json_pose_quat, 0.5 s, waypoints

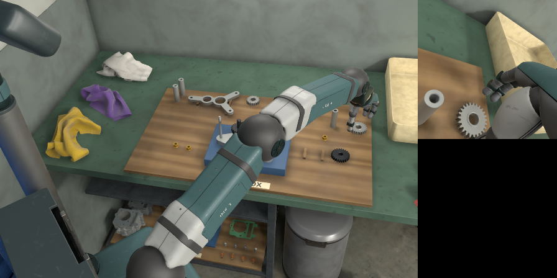R 820 157 51, -1 3 -100, 99 13 0, 72, tips 15 3 125, 24 90 126, 6 90 125. Base. Camera -69 -478 930, 37 64 -67, 83 -55 -7
{"arm": {"position": [0.820, 0.157, 0.051], "rotation": [0.014, -0.658, -0.753, -0.011], "gripper": 0.072, "thumb": [0.015, 0.003, 0.125], "index": [0.024, 0.090, 0.126], "middle": [0.006, 0.090, 0.125]}, "base": [0.000, 0.000, 0.000]}

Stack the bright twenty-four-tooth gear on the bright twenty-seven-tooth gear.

{"arm": {"position": [0.821, 0.157, 0.049], "gripper": 0.070, "thumb": [0.015, 0.005, 0.125], "index": [0.024, 0.088, 0.126], "middle": [0.006, 0.087, 0.125]}, "base": [0.000, 0.000, 0.001]}
